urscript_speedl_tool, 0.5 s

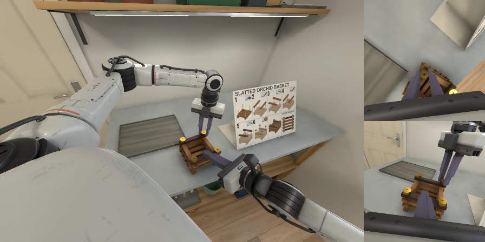R 103 426 295, -52 41 75, 82 -1 57, 0. L 108 425 422, 0 100 0, 91 0 -41, 23. Base. Head 43 40. Camera 525, 0 64 77, 100 0 0

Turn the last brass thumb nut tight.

speedl(in_tool([0.000, 0.000, 0.000, 0.00, 0.00, 0.00]), a=5) # right
rq_move(255) # right
speedl(in_tool([-0.001, 0.000, 0.001, 0.01, 0.00, 2.18]), a=5) # left
rq_move(254) # left
set_base([0.000, 0.000, 0.000])
set_head([0.00, 0.00])
